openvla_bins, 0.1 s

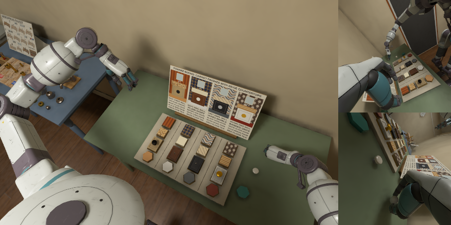R 550 204 1099, 35 -1 94, -89 -32 33, 10, tips 21 37 153, 23 80 154, 9 54 85. L -207 -134 986, 13 52 84, -89 -31 33, 46, tips 21 -24 153, 33 -91 155, 9 -91 154. Base. Camera 1143, -13 -52 -84

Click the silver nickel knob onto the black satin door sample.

128 127 126 121 125 135 0 128 127 128 128 130 129 128 128 127 128 128 128 128 128 128 100 128 128 128 128 128 128 128 128 128 128 128 128
